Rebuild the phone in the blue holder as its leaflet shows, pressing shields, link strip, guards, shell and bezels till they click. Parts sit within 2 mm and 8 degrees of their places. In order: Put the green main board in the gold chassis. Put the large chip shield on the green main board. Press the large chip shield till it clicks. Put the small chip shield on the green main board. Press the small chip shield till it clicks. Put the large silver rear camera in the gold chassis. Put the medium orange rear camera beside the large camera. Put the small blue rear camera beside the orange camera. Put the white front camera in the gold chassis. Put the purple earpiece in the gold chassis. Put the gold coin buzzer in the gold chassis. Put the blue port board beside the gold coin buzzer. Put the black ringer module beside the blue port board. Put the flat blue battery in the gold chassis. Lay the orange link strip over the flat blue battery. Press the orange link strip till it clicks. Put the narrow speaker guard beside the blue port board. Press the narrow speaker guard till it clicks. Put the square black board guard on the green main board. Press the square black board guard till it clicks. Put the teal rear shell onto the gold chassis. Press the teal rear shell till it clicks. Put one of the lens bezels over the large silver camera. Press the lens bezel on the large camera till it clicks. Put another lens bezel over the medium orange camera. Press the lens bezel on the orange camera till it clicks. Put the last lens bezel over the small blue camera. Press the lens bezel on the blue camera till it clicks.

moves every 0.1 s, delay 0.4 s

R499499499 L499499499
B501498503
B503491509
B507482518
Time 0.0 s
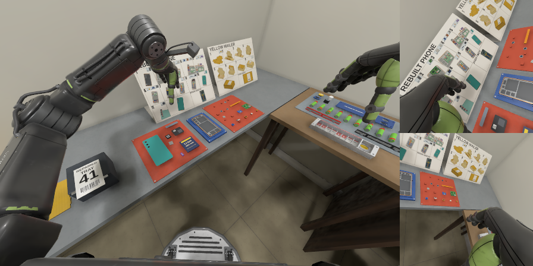C546 R587543315500600499503501600096t515488623i521606624m504606625r487607622l472604602e634536249 L479568366500600500497500400096t515512623i521394624m504394625r487393622l472396602e417552308

B511473528
B514465537
B517457544
B520452550
B523447555
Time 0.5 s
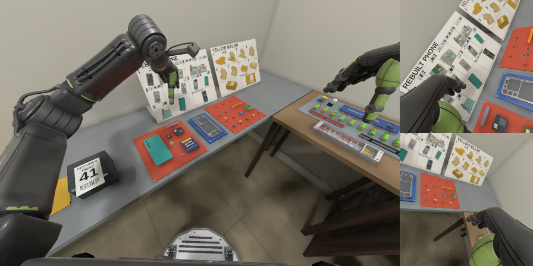C546 R588543315500600500503500600096t515488623i521606624m504606625r487607622l472604602e636536249 L479568366500600500497500400096t515512623i521394624m504394625r487393622l472396602e418552309

B524444560
B525441563
B526440563
B526440563
B525442562
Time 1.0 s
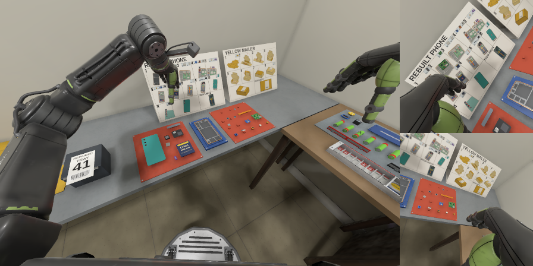C546 R587543315500600499503501600096t515488623i521606624m504606625r487607622l472604602e635536249 L479568366500600500497500400096t515512623i521394624m504394625r487393622l472396602e417552309

B524445559
B522449554
B519454548
B516460542
B513468534
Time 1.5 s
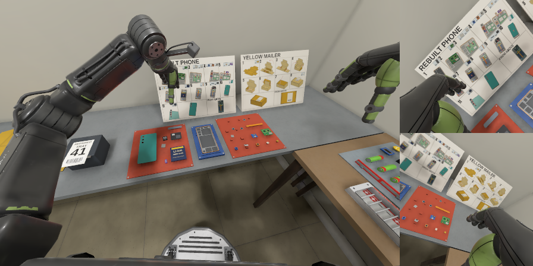C546 R587543315500600499503501600096t515488623i521606624m504606625r487607622l472604602e634536249 L479568366499600500497500400096t515512623i521394624m504394625r487393622l472396602e416552308

B510476525
B506484516
B502493507
hold
hold
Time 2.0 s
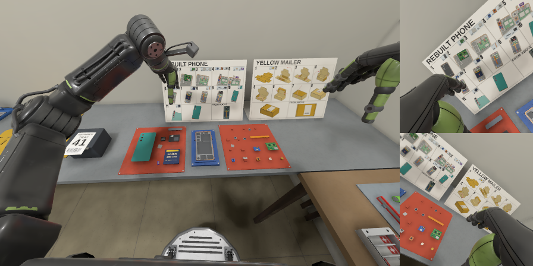C546 R587543315500600499503501600096t515488623i521606624m504606625r487607622l472604602e633536249 L478568366499600500497499400096t515512623i521394624m504394625r487393622l472396602e415552308

hold
hold
hold
hold
hold
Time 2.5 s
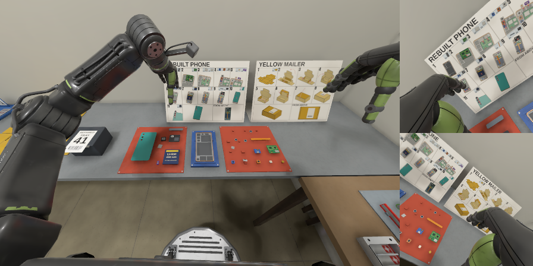C546 R587543315500600499503501600096t515488623i521606624m504606625r487607622l472604602e635536249 L479568366500600500497500400096t515512623i521394624m504394625r487393622l472396602e417552308

hold
hold
hold
Ri499500500m500495500r500499500
Ri497500500m500471496r500482501l500495503
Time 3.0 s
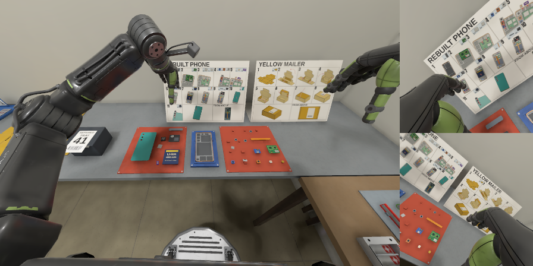C546 R587543315500600499503501600096t515488623i521606624m504606625r487607622l472604602e634536249 L479568366500600500497500400096t515512623i521394624m504394625r487393622l472396602e417552308

Ri495500500m501446477r501452490l503467506
Ri495500500m502447460r502437461l507440489
Rm502468455r502455449l507442460
Rm501489470r501481460l502469454
Rr501498480l501494468
Rl501501491
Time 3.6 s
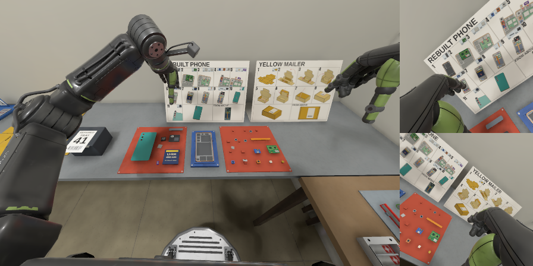C546 R587543315500600499503501600077t515488623i517605624m505555604r488558611l476570608e634536249 L479568366500600500497500400096t515512623i521394624m504394625r487393622l472396602e417552308

Rr500500495l501500498
Rr500500498l500500498
Rr500500498l500500498
hold
hold
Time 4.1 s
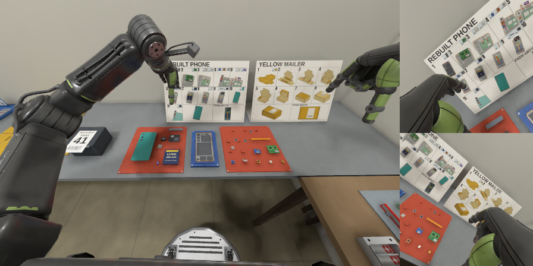C546 R587543315500600499503501600072t515488623i515605624m506544574r490540567l479539562e634536249 L479568366500600500497500400096t515512623i521394624m504394625r487393622l472396602e417552308

hold
R499510502500507500500t500509502i500485502 L490507491
R498522506500514500500t500512501i500483498 L479516481
R497533510500521499500t500512501i500485496 L467526473500499500500
R497540513500526499500t500510498i500488485 L460532467
R497545514500528499500t500510493i501490485 L458535464500499500500
R498546514500529499500t500512485i500496492 L458534463
R498546514501529499500t501511487i500501500e491496526 L459534463499499500500
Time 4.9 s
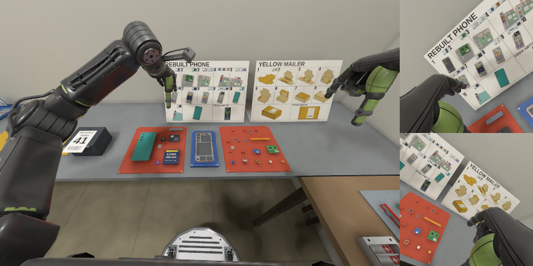C546 R587550317500600499517501599054t515497625i515590624m506544574r490540566l479539560e634537250 L473573361500600500497500400096t515512623i521394624m504394625r487393622l472396602e407557303

R498545514501529500500t500510499i501492497m500500498r500500499l500501498 L458535463499498500500
R498544514501529500500t499498501i500498497m501500500r500501500l500500499 L458535464
R498546514500529499500t500500498i500499500 L460534465
R498545515501529499500t500499492i500504499m500500501r500500501 L467527470500499500500
R499546515501529499500e479508536 L475520477
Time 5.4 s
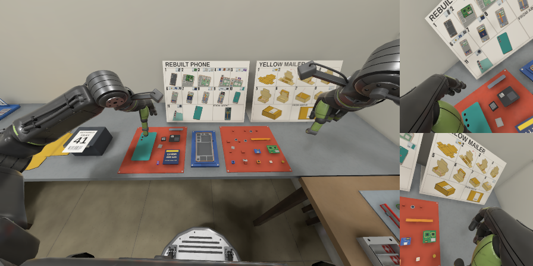C546 R587575325501600499564500577033t516515611i515581611m506544574r490540566l479539560e631537263 L452592342500600500499500400096t515512623i521394624m504394625r487393622l472396602e384566279

R500546514501529500500e477504533 L487511488
R500543514501528500500e476507531 L496503496
R499536512501524499500
R499527509501517499500
R500514504501509500500
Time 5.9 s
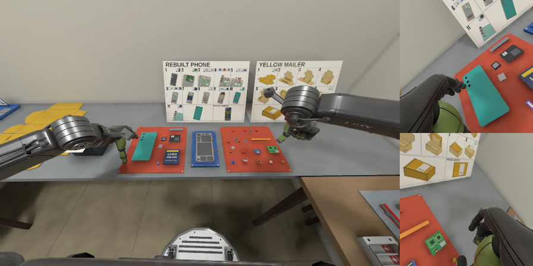C546 R586600333502600499594498533030t516516607i516578607m506544574r490540566l478539559e620540282 L434607327500600500501500400096t515512623i521394624m504394625r487393622l472396602e373562255

hold
hold
hold
R500499500500500500500
hold
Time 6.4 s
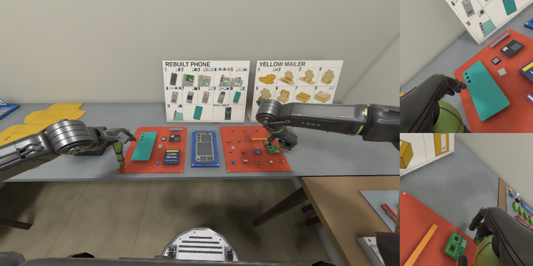C546 R586615338503600499600497501030t516516607i516578607m506544574r490540566l478539559e613545290 L434607326500600500501500400096t515512623i521394624m504394625r487393622l472396602e373561255

R500499499
hold
hold
R501507499
R501515499
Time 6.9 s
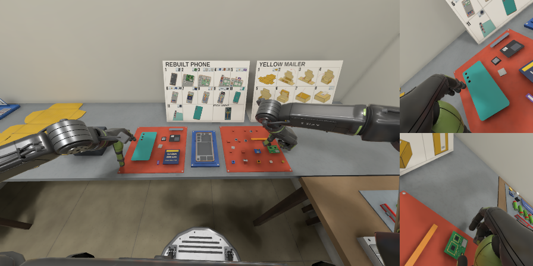C546 R586614338503600499600497501030t516516607i516579607m506544574r490540566l478539559e613545290 L434607327500600500501500400096t515512623i521394624m504394625r487393622l472396602e373561255

R501516499
R500512499
R500508499
R500505499
hold
hold
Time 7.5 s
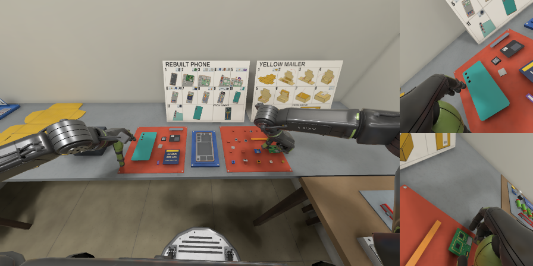C546 R586621338503600499600497501030t516516607i516579607m506544574r490540566l478539559e613548291 L434607327500600500501500400096t515512623i521394624m504394625r487393622l472396602e373561255

hold
R501499499
hold
R501498499
R501498499
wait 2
R500500499501501501500t500505499i500495500
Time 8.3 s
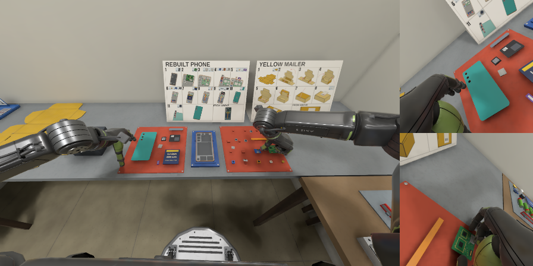C546 R586622338503600499600497501030t516516607i516579607m506544574r490540566l478539559e613548291 L434607327500600500501500400096t515512623i521394624m504394625r487393622l472396602e373561255

hold
Rt501505500
Rt501503500i501495500
Rt501500500i500498500m500500499r500500499
Rt499500500m500500498r500500498l501501499
Ri500499499m500500497r500500497l501501498
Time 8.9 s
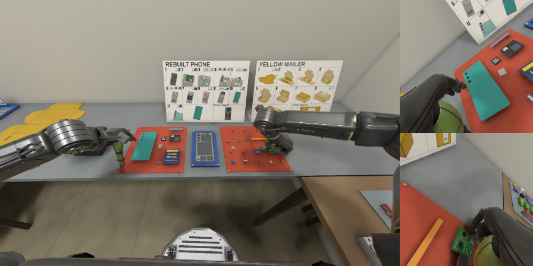C546 R586622338502600500600498501025t516519606i516575607m506544574r490540566l478539559e613549291 L434607327500600500501500400096t515512623i521394624m504394625r487393622l472396602e373561255

hold
hold
R501496499
R501493499
R500492499
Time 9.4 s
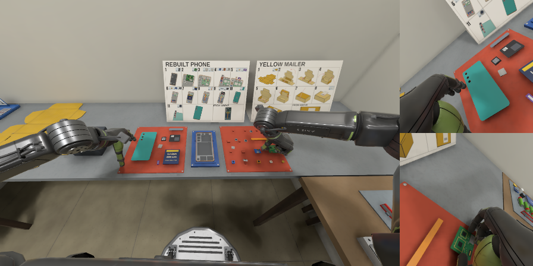C546 R586622338502600500600498501025t516519607i516574607m506544572r490540564l479540558e613548291 L434607327500600500501500400096t515512623i521394624m504394625r487393622l472396602e373561255

R498493499
R487490502
R474487505500499500500e481488515
R459488508e467484524
R449492509e457485528
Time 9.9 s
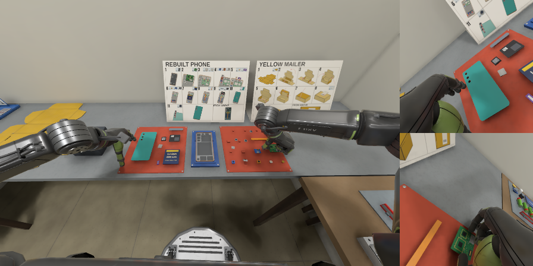C546 R585619338502600500600498501025t516519607i516574607m506544571r490540563l479540557e613547291 L434607327500600500501500400096t515512623i521394624m504394625r487393622l472396602e373561255

R444495510e450487528
R445498510500499500500e451494524
R445499511e448494520 L501498499
R445499510e448497516
R444498511500499501500e448503513
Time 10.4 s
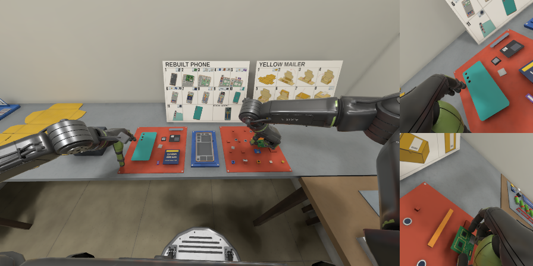C546 R566615342502600500600498501025t516519607i516574607m506544571r490540563l479540557e595541303 L434607327500600500501500400096t515512623i521394624m504394625r487393622l472396602e373561255

R445500510
R445501511
R447503510501499500500e450521503
R455505508e460529500
R468508506e469530499
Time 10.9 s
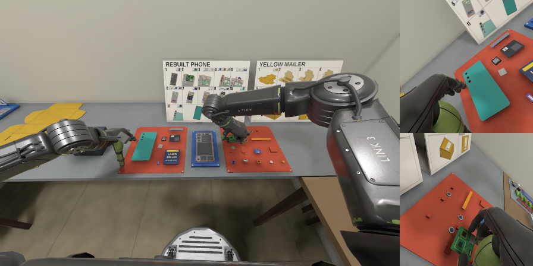C546 R533615349502600500600498503025t516519607i516574607m506544571r490540563l479540557e567541311 L434607327500600500501500400096t515512623i521394624m504394625r487393622l472396602e373561255

R485506503
R496502500
hold
hold
R502502500500499501500
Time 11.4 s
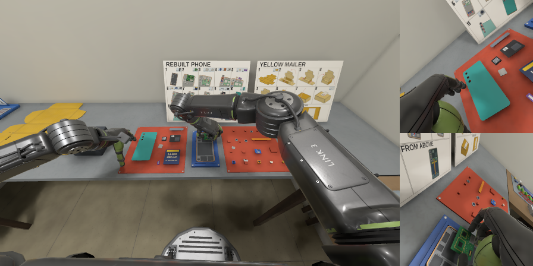C546 R513618353502600500600498504025t516519607i516574607m506544571r490540563l479540557e547554311 L434607326500600500501500400096t515512623i521394624m504394625r487393622l472396602e374561255

R502505500e502507500
Re501508500
hold
hold
hold
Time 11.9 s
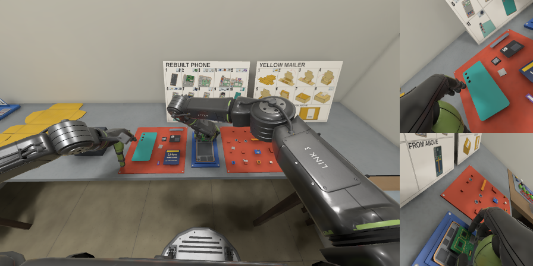C546 R512620353502600500600498504025t516519607i516574607m506544571r490540563l479540557e548555312 L434607326500600500501500400096t515512623i521394624m504394625r487393622l472396602e373562255

Ri500499500m500500499l500500499
Ri500499500l500500499
Rt499499500i500501500m500500501l500500501
Rt499497501i500503500m500500501l500500501
Ri500504500
Rt500497500m500500501r500500501
Rt501499500m500500502r500500502l500500501
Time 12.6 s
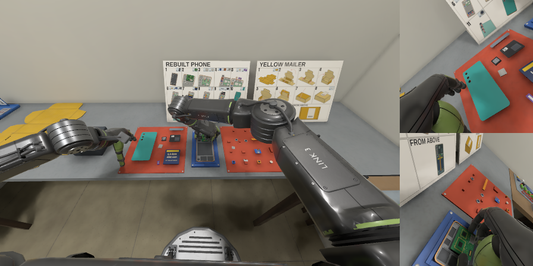C546 R512620353502600500600498504025t516519607i516574607m506544571r490540563l479540557e548555312 L434607326500600500501500400096t515512623i521394624m504394625r487393622l472396602e373561255

hold
Rr500500502l500500501
R501497499m500500501
R501495499l501500501e500502500
R501492499e501503500
R501492499e501503500
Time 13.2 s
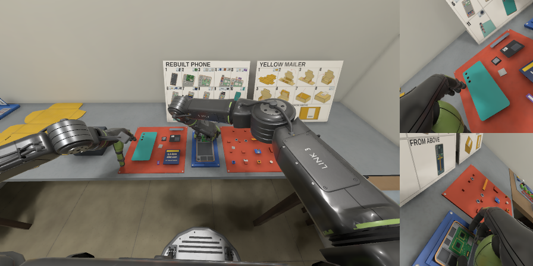C546 R512620353502600500600498504030t516516608i516578607m506544573r490540565l478540558e548555312 L434607326500600500501500400096t515512623i521394624m504394625r487393622l472396602e373561255

R501494499
hold
Rl500499500
hold
hold
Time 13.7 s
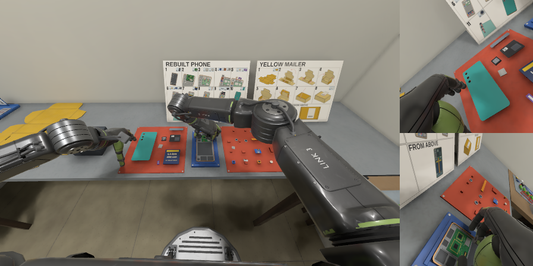C546 R512617353501600500600499504030t516516608i516578607m506544574r490540566l479540559e549556312 L434607326500600500501500400096t515512623i521394624m504394625r487393622l472396602e373561255

Li499500500m500507500r500502500
Li497500500m500533494r500520501l501508504
Li495500500m501556473r501552487l503537506
Li495500500m502552457r502563458l507561486
Lm502529460r502543447l506555457
Lr502515460l505527453
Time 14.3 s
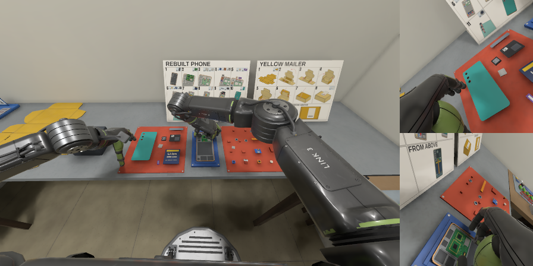C546 R512617353502600500600498504030t516516608i516578607m506544574r490540566l479539559e549555312 L434606326500600500501500400096t515512623i520394624m504405625r488398622l472397603e373561255

Lm501502491r501502485
Lm500500494r500500498l500499491
Lm500500496r500500498l500500498
Lr500500498l500500498
Lr500500498l500500499
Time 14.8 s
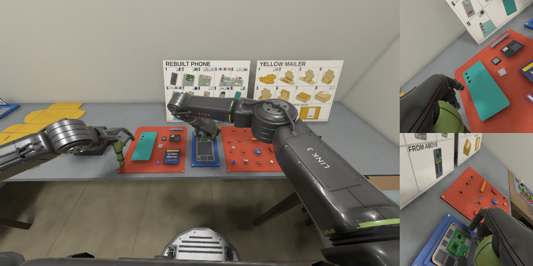C546 R512617353502600500600498504030t516516608i516578607m506544574r490540566l479539559e549555312 L434606326500600500501500400071t515512623i515395624m506456578r490460569l479461563e373561255

Lr500500498
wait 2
R513495495500493500500t501511499i501488501 L503500501500501500500t500489501i500516500e501499502
R527492490500484500500 L506501503t500488501i500517498e502500506
R542493487500476500500t501509499i501489500 L509501504500502500500t500487501i500515495
R550496483500471500500t501505499i500498499 L510502505t500491497i501514483
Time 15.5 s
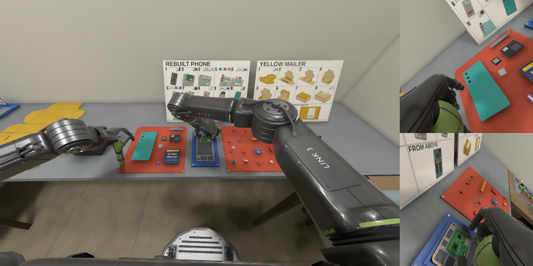C546 R512617353502600500600498504030t516516608i516578607m506544574r490540566l479539559e549555312 L434606326500600500501500400071t515512623i515395624m506456574r490460566l479461560e373561255

R554494481499468501500t500496499i500499499m500500499r500500499l500501499 L511503506501502500500t500489491i501512486
R555492479499466500500t500495500i500499500m500500501r500501500l500501500 L511503506501502500500t501487483i501510490
R555491479499466500500t500501500r500501500 L510502506500502500500t500490485i501509497
R555491480499467500500t500503500m500500501r500500501l500500501e574485455 L510502506500502501500t501489490i501506499
R555492480499467500500t500504500i500499500e573490443 L510503506501502501500t501490497i501505500
